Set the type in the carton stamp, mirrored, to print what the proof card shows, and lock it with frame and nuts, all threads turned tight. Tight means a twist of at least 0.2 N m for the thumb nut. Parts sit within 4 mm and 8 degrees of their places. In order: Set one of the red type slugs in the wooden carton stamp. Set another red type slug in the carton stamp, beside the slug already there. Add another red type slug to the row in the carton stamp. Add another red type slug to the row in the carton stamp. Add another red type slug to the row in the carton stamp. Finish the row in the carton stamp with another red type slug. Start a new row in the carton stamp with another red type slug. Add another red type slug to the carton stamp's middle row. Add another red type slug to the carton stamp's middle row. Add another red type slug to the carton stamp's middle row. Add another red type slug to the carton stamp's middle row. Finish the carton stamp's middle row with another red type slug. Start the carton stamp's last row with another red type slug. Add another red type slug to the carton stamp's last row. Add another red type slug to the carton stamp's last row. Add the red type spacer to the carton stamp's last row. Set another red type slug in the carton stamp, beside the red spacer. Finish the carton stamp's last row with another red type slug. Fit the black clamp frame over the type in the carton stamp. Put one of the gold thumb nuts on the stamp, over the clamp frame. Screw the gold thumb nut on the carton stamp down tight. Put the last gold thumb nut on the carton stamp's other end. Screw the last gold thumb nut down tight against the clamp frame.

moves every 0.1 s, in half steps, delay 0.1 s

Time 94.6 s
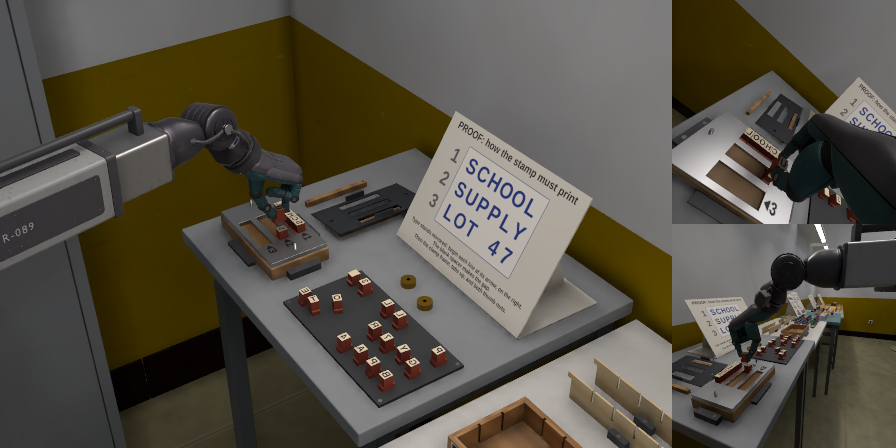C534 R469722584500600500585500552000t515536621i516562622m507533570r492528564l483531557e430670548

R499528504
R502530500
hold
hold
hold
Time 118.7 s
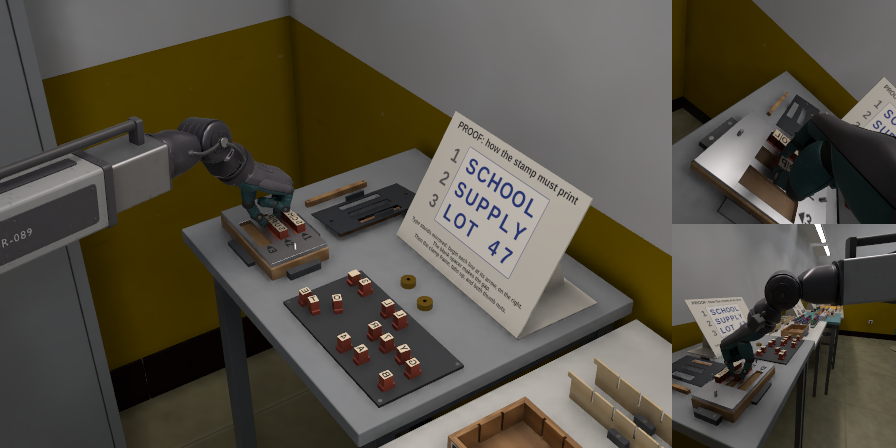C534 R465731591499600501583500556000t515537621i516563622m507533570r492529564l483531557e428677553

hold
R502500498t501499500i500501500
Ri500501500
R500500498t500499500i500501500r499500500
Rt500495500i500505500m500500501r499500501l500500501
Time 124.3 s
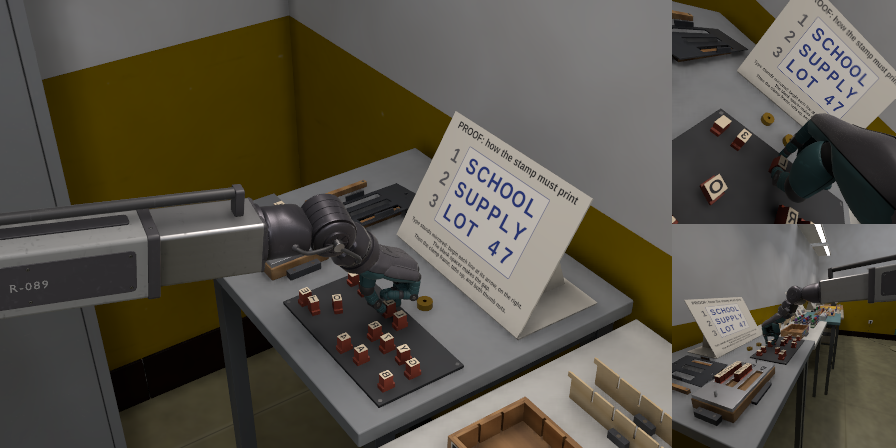C534 R514736535499600500585500552000t515537620i516564622m506535584r491531576l482532568e469682509

R500474500m500499496r500499496l502500496
R495460503m500499496r500499496l501500496
R490454513m500499496r500499496l501499496
R478466527m500499496r500499496l500499496
R463486543m500499496r500499496
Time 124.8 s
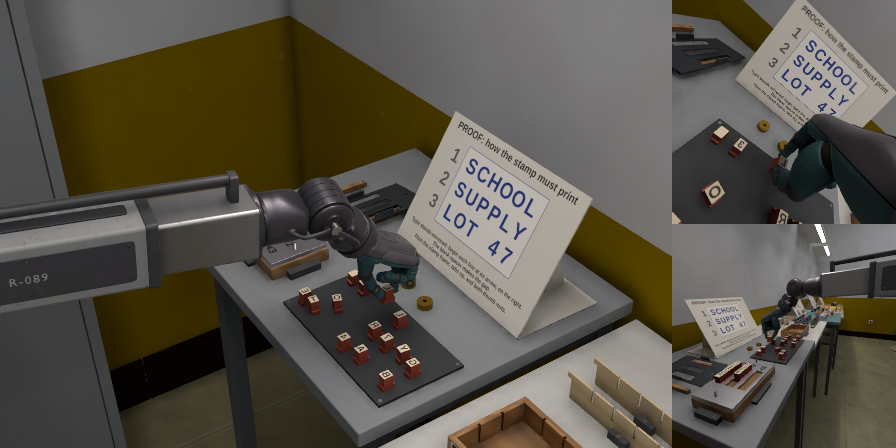C534 R513728537499600501585500552000t515537620i516563622m506533578r492529570l483531561e468675509

R451496558m500499496r500500496l500500498
R441500568m500499496r500500496
R437500572500500500500
R437500572t502511496m500500497r500500497l501500499
R439494572
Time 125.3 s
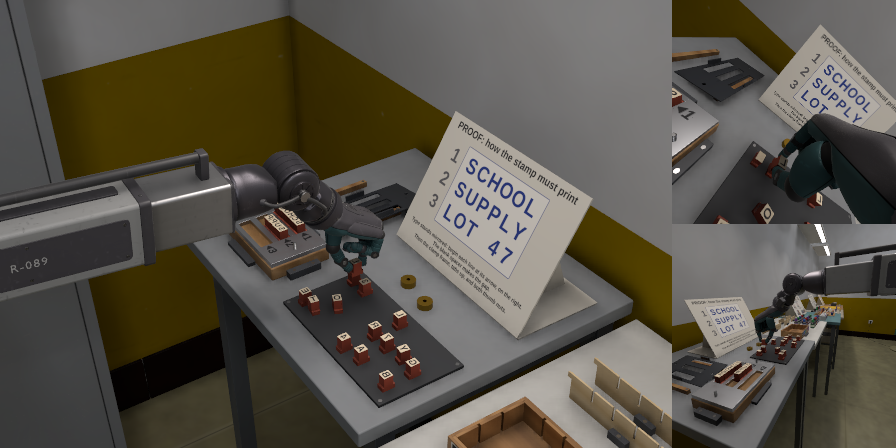C534 R500726552500600500585500552000t515537620i516563622m507532572r492528565l483531557e456674522

R439486572
R437478572
R437474572
R437482572
R439492572
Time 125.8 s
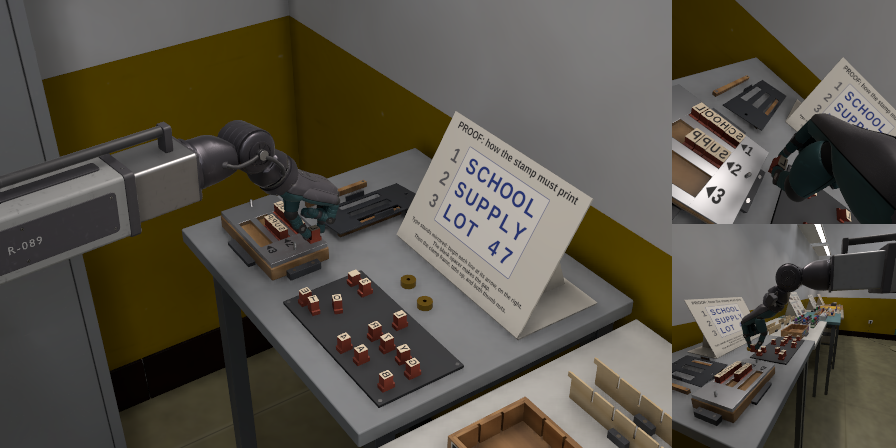C534 R483722571500600500585500552000t516537621i516563622m507532570r492528564l483531556e442670537

R439500572
R439500570
R447500561
R458500550
R473504534
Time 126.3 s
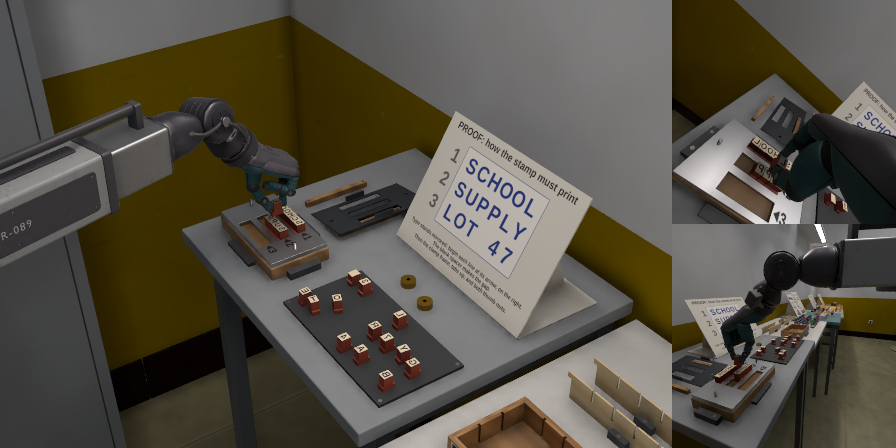C534 R467721590500600500585500552000t516537621i516563622m507532570r492528564l483531556e429670553

R485510518
R495522505
R500532502
R502524500
hold
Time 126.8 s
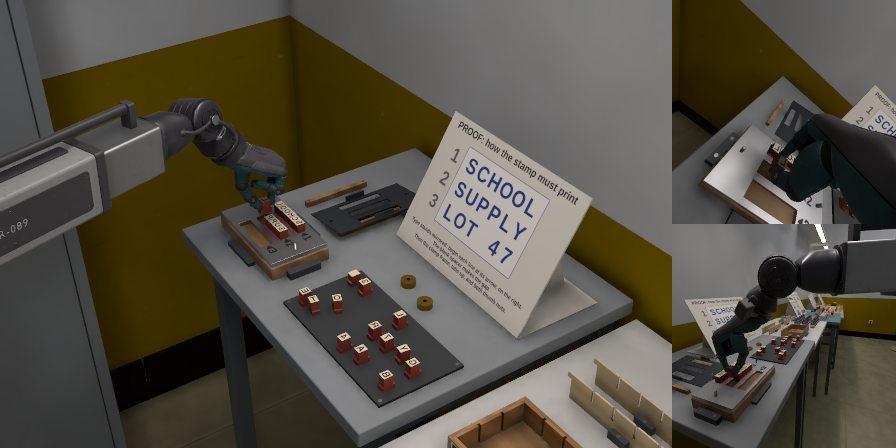C534 R462726595500600500585500552000t516537621i516563622m507532570r492528564l483531556e426673557

hold
hold
hold
R501506490508498489500
R500512484515496478500
R496512485516496476500
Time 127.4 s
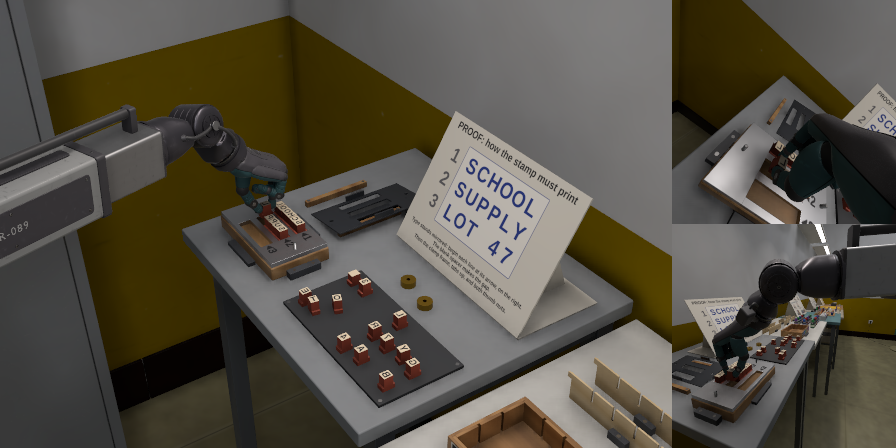C534 R463727594503600502585497553000t516537621i516563622m507532570r492528564l483531556e425675556

R495510491513498480500
R495508495508500487500
R495506495503500496500
R502506498495500509500
R508506501489500521500
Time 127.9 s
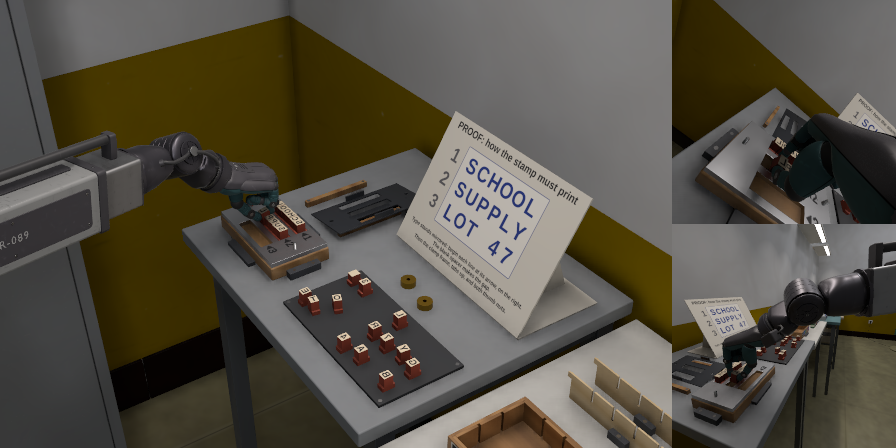C534 R461729593517598512582479553000t516538620i516564622m507532570r492528564l483531556e418682549

R512508504484500524500t501507498i502486497
R510508503484500524500
R508506501489500517500
Rt501510496i501486497
R502500498
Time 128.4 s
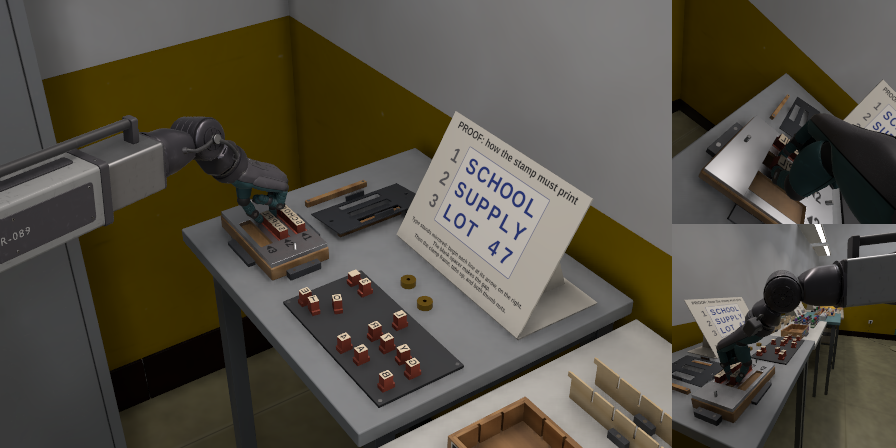C534 R463731593500600501584500554000t516537621i516564622m507532570r492528564l483531556e426678555

hold
Rt501508497i502490498
R500500498t500503499i500497500r500500499
Rt500501500i500501500r500500499
R500498498t500499500r499500500
Ri500501500r499500500
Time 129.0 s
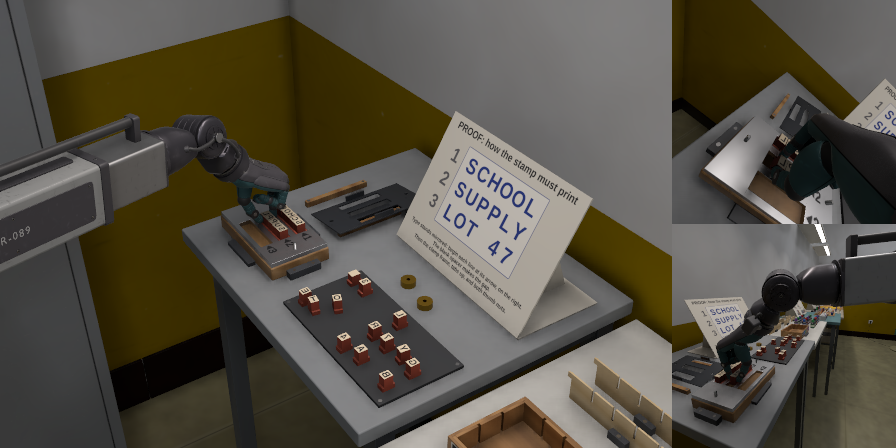C534 R463731593499600501584500554000t516536621i516565623m507532570r493528564l483531556e426677555

Rt500499500r500500499
R500500498t500497500i499503500r500500499
R499500496t500492500i500507500m500500503r500500503l500499503
R499500496t499491500i499507500m500501507r500499505l499500508
Ri500504500m500500509r499502509
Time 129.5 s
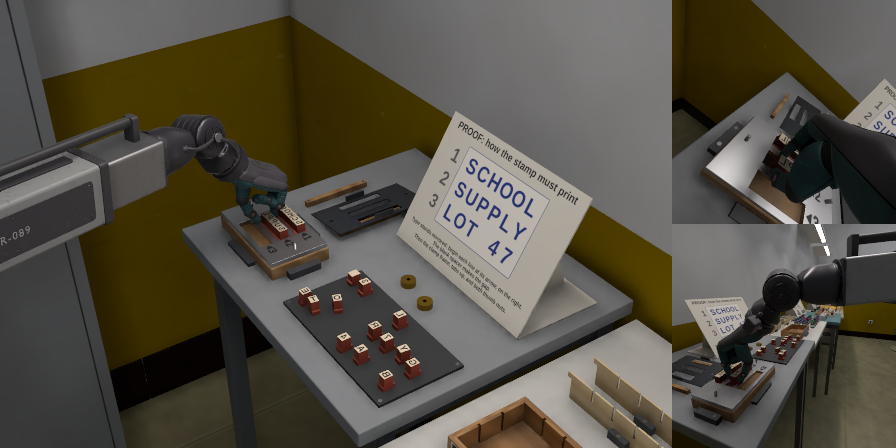C534 R462731593499600501584500554002t516533621i515568623m507532571r492528565l483530557e426677555

Rt499496501i500499500m500503510r499501506l500502509
hold
Rm500503505r500501503l500502505
Rr500501503l500501503
Rm499501503
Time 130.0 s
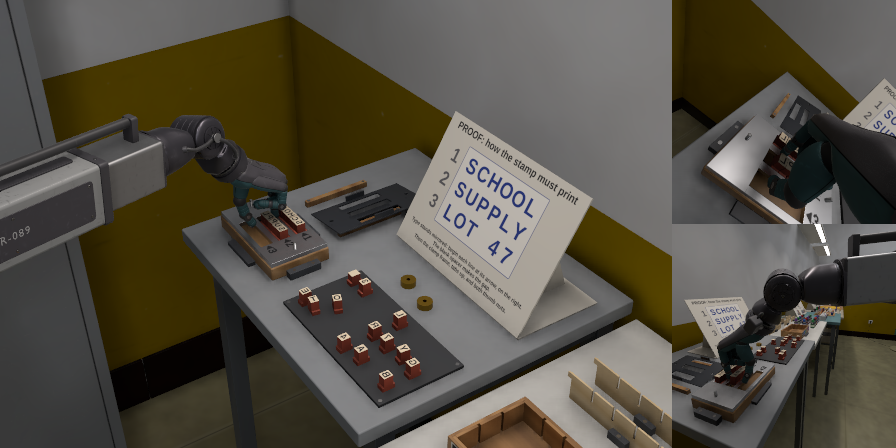C534 R462731593499600501584500554012t515525622i515570623m507535584r492530575l482532568e426677555

Rr500501502l500501502
R500492498m500501502
R500484498l500500502
R502476498
R505472497
R512478486
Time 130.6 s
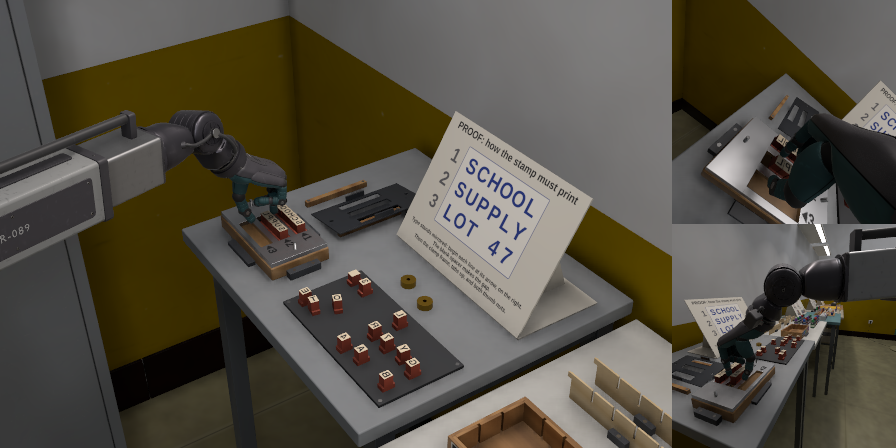C534 R462728593499600501584500554013t515525622i515570623m506537587r492531578l482532570e425675554

R523488469t500502500i500497500
R541496443500502500500
R554500423500504500500
R559500412500504500500
R559500412500504500500
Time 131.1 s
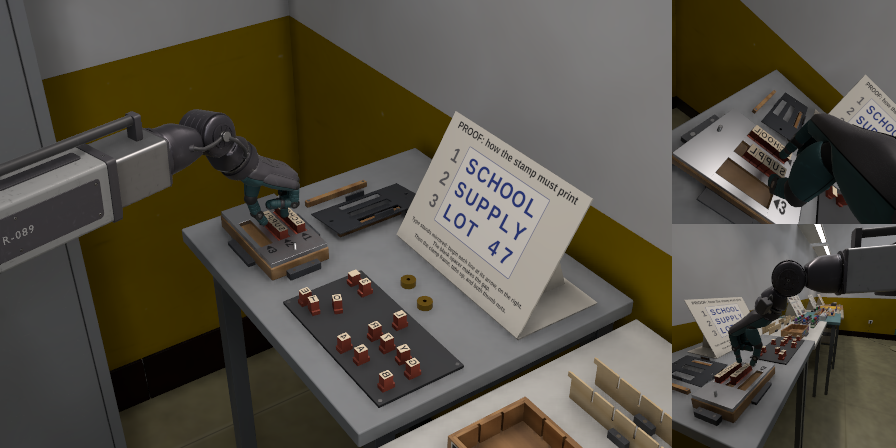C534 R471725579499600501585500553010t515527622i515567623m507537587r492531578l482532571e433672541

R561500414
R561500414498504500500
R561500412498504500500
R561500412500504498500
R561500412500504498500
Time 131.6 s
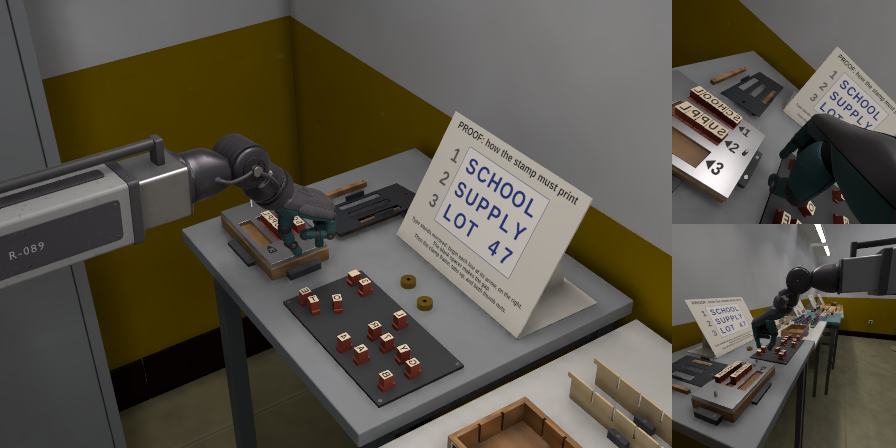C534 R485725559499600501586500550010t515527622i515567623m507537587r492531578l482532571e443672527

R561500412498504500500
R561500414498504500500
R559500414498504500500
R559500414
R561500414500504500500
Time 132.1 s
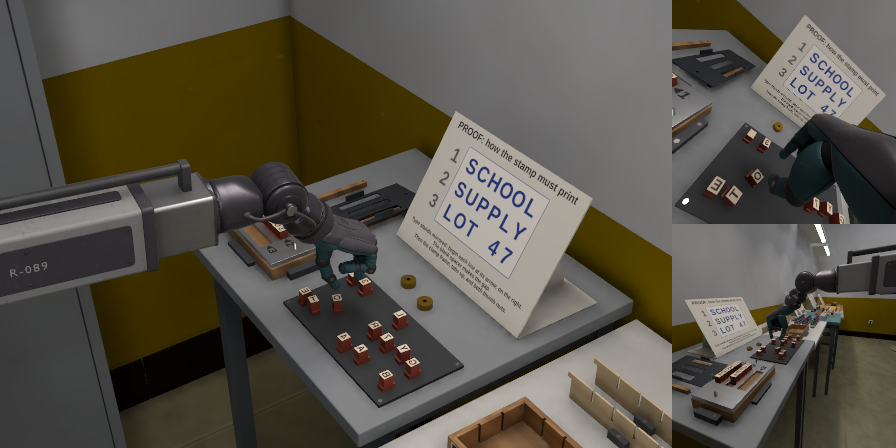C534 R500725536499600501588500548010t515527622i515567623m507537587r492531578l482532571e455672509

R561500412
R559502414498504498500
R551510427498504498500
R541520443
R526524461498502500500
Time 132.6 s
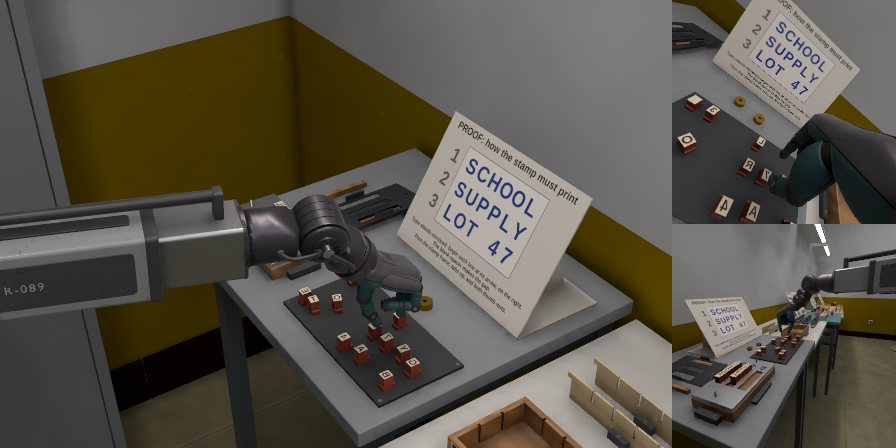C534 R515725514500600501589500545010t515527622i515567623m507537587r492531578l482532571e468673492

R515524478
R507516491
hold
hold
hold
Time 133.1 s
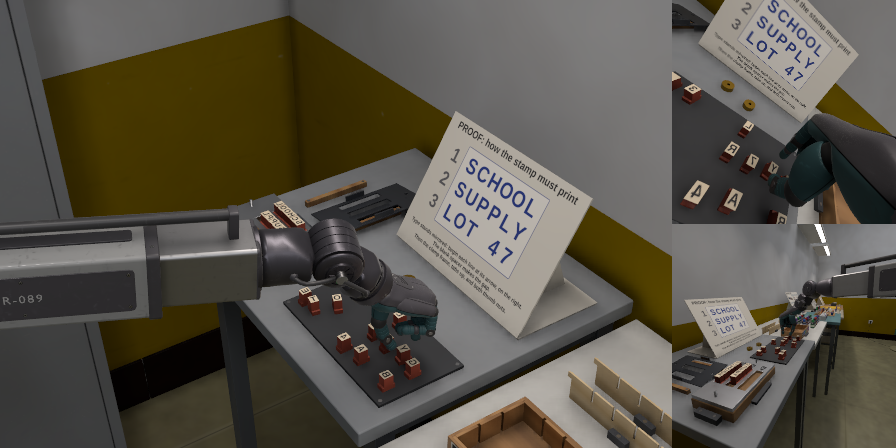C534 R519730509500600500590500544010t515527622i515567623m507537587r492531578l482532571e471677488

R500516502
R500532502
R500530502500498500500
R500518500
hold
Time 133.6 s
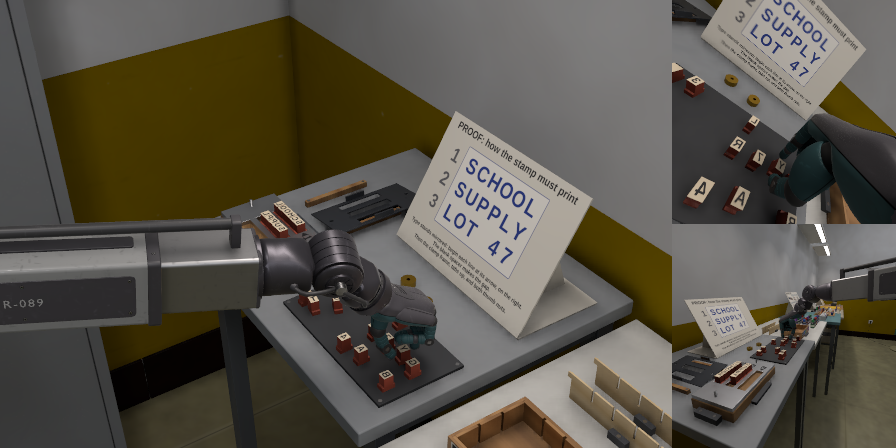C534 R518735509500600500589500545010t515527622i515567623m507537587r492531578l482532571e471681488

R502504500t500502500i500497500
R502504500t500505499i501494499
Rt500506499
Rt500505500
Rt500504500i500502500
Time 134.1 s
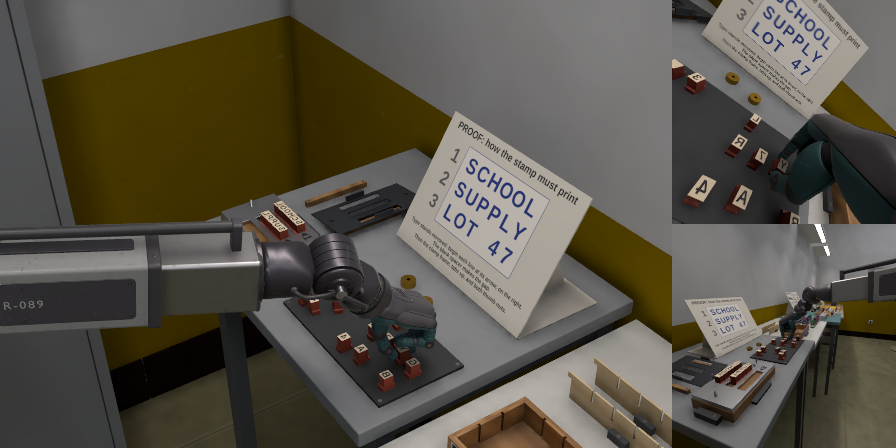C534 R518736509500600500589500545002t515532622i516562622m507537587r492531578l482532571e471682488

Rt500499500i499505501
Rt500504498i500499500m500499499r500500499l501500499
Rt501510496i501492498m500498496r500499496l501499497
Rt502514495i502486497m500498496l502499496
Rt501512496m500498496r500499496l502499496
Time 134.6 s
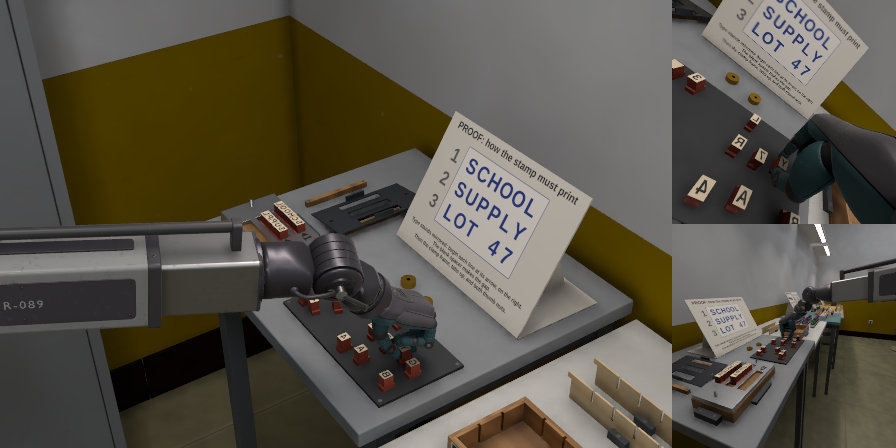C534 R518736509500600500589500545000t515536621i516563622m507535584r492531576l482531569e471682488

Rm500498496r500499496l502500496
Rm500498496r500499496l501500496
R502498500t502513496i502486497m500499496r500499496l501499496
R502486500m500499496r500499496l501499496
R500474500m500499496r500499496l501500496
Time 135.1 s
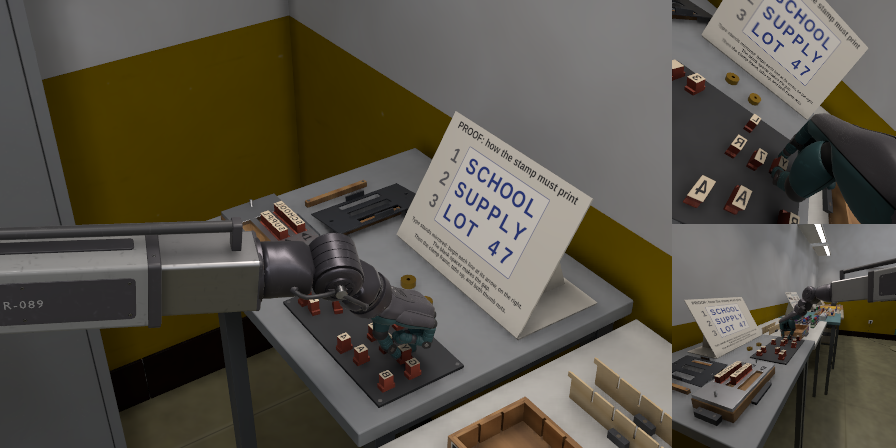C534 R518735509500600500589500545000t515536621i516561622m507533578r492529571l484530561e471681488

R495460505t502515495m500499496r500499496
R492456515i501489497m500499496r500499496
R481468534t501514495i501490498m500500497r500500496l500501499
R468486552t501513495i501491498m500500497l500501499
R456496568500498500500t501512496i501492498
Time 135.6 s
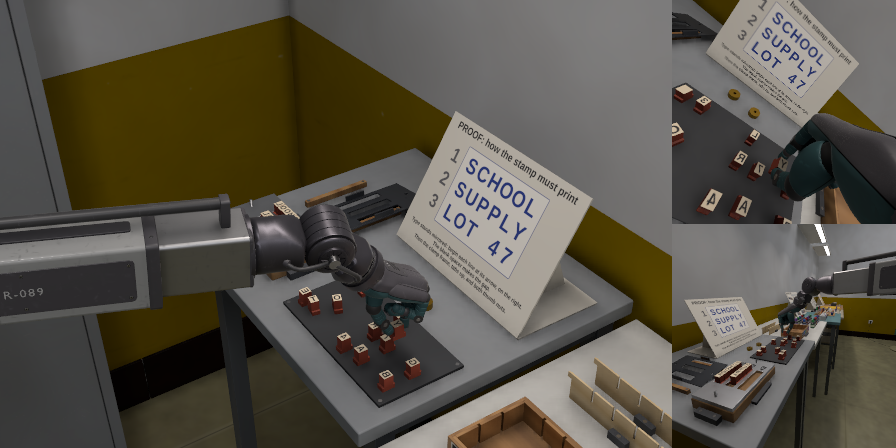C534 R515727514500600500589500545000t515535622i516561622m507532573r492528566l484531557e469674491

R448500581502496500500t502511496i501493498m500501498r500500497
R445502587
R445500587
R445500587500498502500t501512495r499501498
R445500587500496502500i501492498
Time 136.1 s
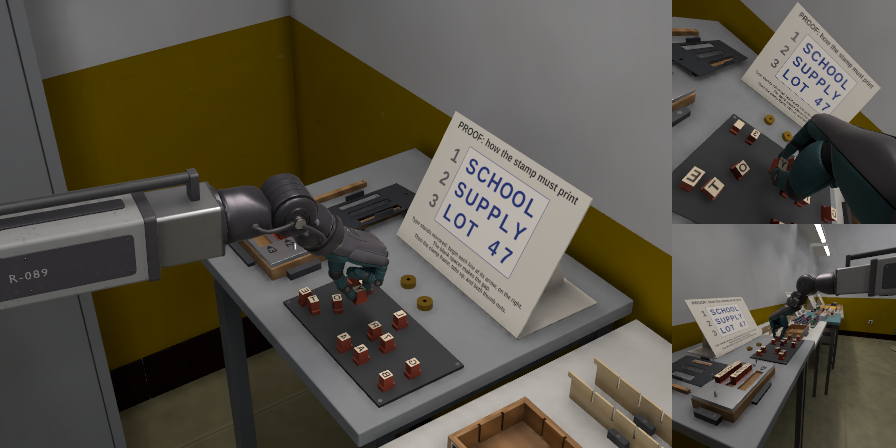C534 R501726535501600500589500546000t515536622i516562622m507533570r492528564l483531557e457674507

R445500585t501513495i501491498
R445500585502498500500t502513495i502487497
R445492587502496500500t502513495i502486496
R445484587t502514495
R445476585
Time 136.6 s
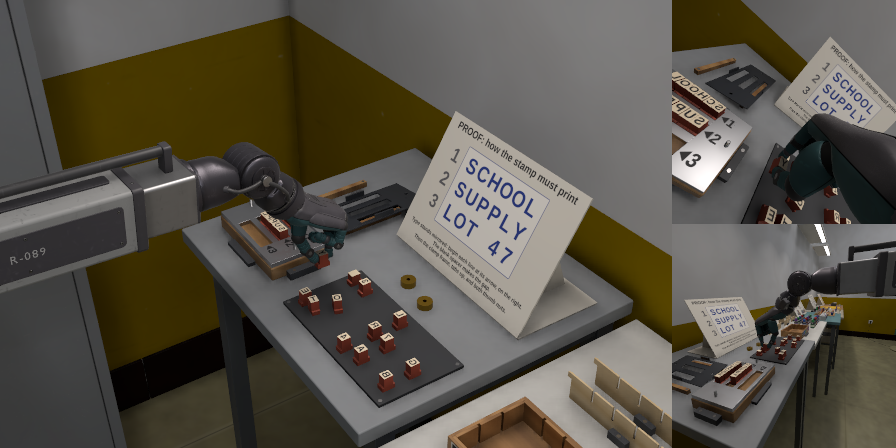C534 R486725558500600500587500549000t515537621i516563622m507533570r492529564l483531556e445673525

R445474585500498502500
R445484585500496502500
R445494585
R445500585502498500500
R445500583502496500500
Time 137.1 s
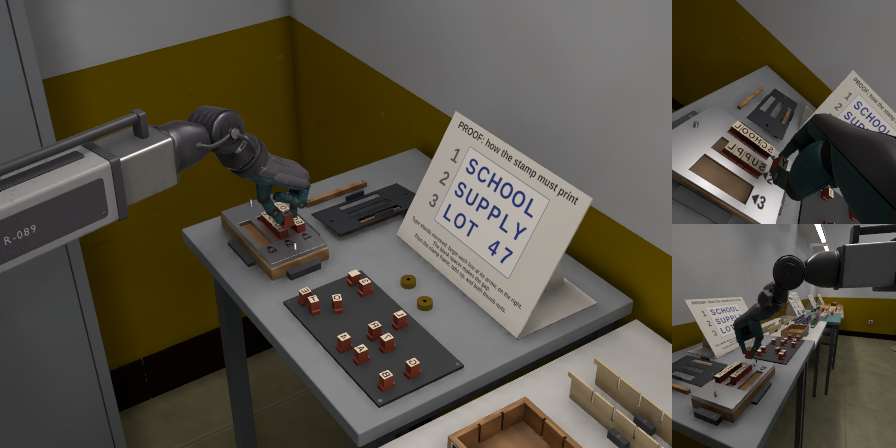C534 R471721581500600499586500550000t515537621i516563622m507533570r492529564l483531556e433670544

R453500574
R461500561
R476504539
R487508522
R497522508
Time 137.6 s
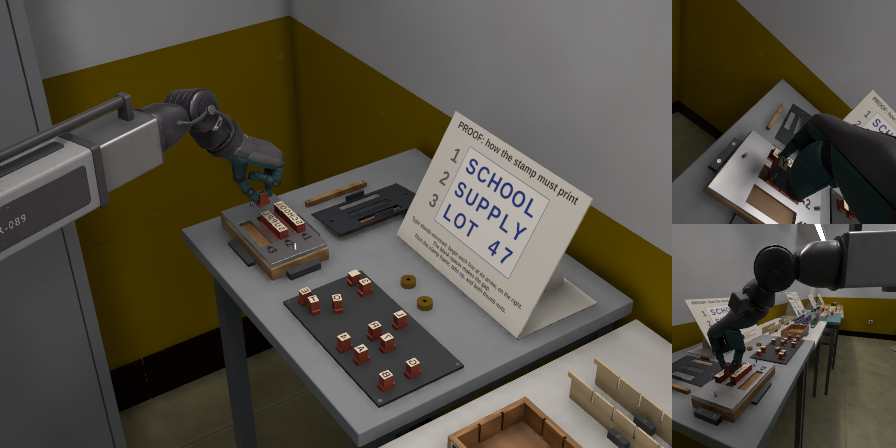C534 R461722597500600500586500552000t515537621i516563622m507533570r492529564l483531556e424670559

R500532502
R502524498
hold
R502500498
hold
R502500498500500498500
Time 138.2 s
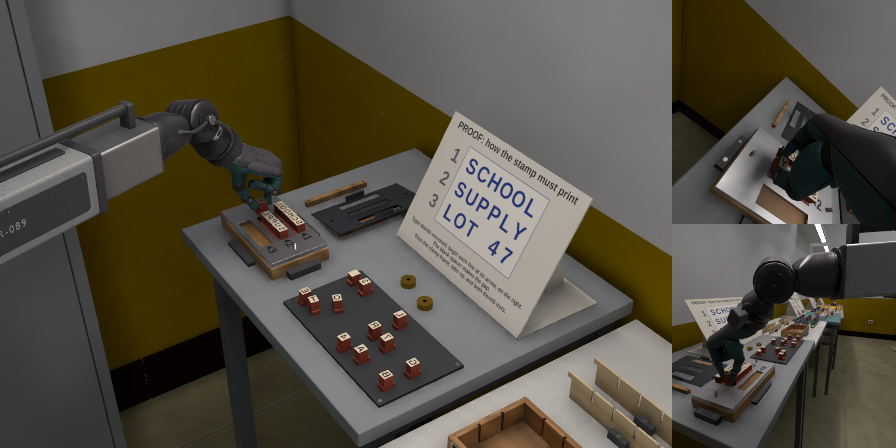C534 R460727598500600500585500552000t515537621i516563622m507533570r492529564l483531556e424674560

R501506492506500489500
R500512486513502478500
R496512485516502474500
R495510491513500478500
R495508495
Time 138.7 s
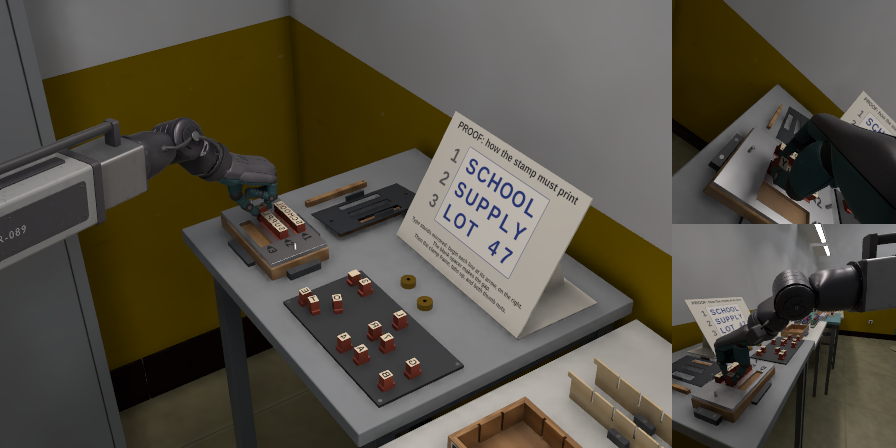C534 R460729596515599508585483551000t515537621i516563622m507533570r492529564l483531556e418679555

R497504495
R502504498495502509500
R508506501489500519500
R511508506484500524500
R509506505484500524500
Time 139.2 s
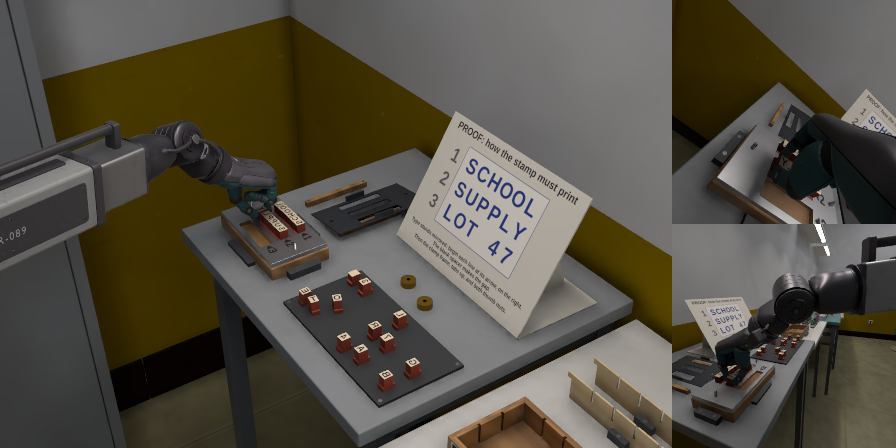C534 R460731596508600503586492551000t515538621i516564622m507533570r492529564l483531556e420679557

R506502503491500517500
R504500501
hold
hold
Rt502510496i502488497r500500499
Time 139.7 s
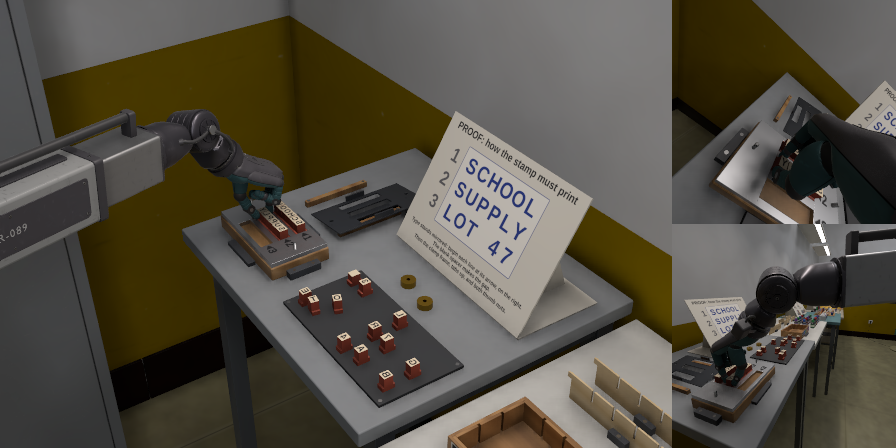C534 R461731597500600500586500551000t515538621i516564622m507533570r492529564l483531556e424678559

Rt501503499i501496499l500500501
R500498498t500499500i500501500r499500500l499500500
Rr499500500l501500500
Ri500501500r500500499l501500500
Rt500499500r501500500l501500500
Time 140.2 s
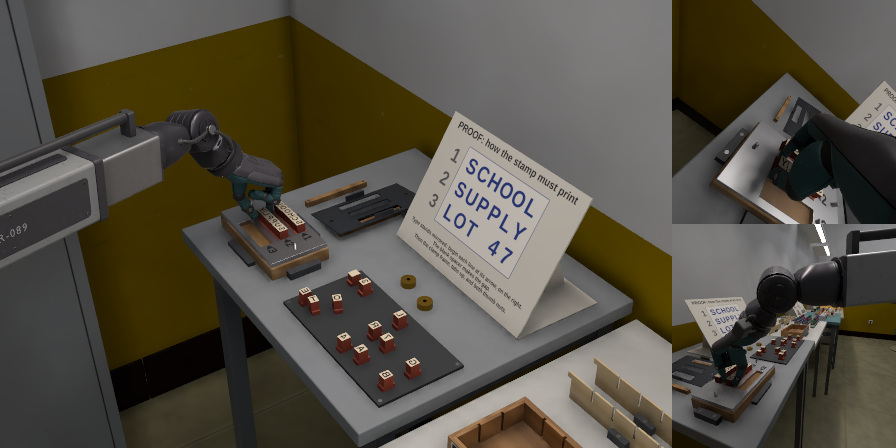C534 R460731596500600500586500551000t515536621i516566622m507533570r491529565l483531556e424677559

R500500498t500497500i500503500
R499500496t500496500i500504500
hold
R500500498
Rt500496500i499501500m500500503r499500503l500499504
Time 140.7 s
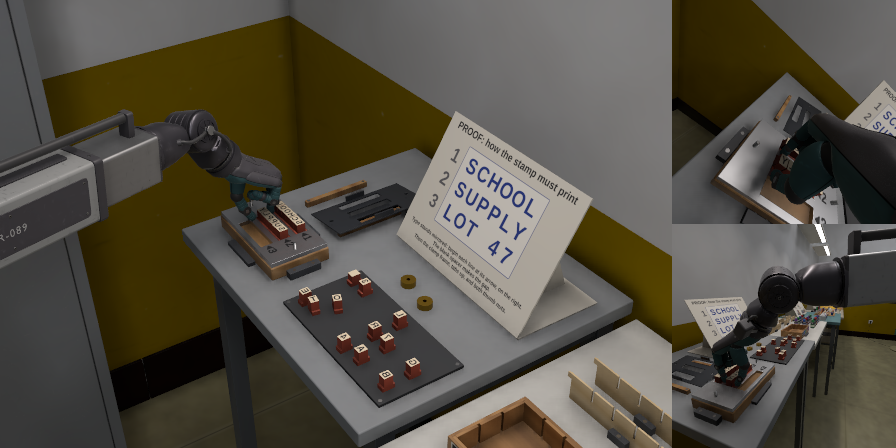C534 R460731596501600500586500551004t515533621i516570622m507533570r492529565l483531556e423677559

Rt500493500i499502500m500501510r499501506l500499507
Rm500501507l500500506
Rm500503510l500501509
R502498498i500499500m500502507r500501503
R502492498i500498501m499502507r500501503l500501505
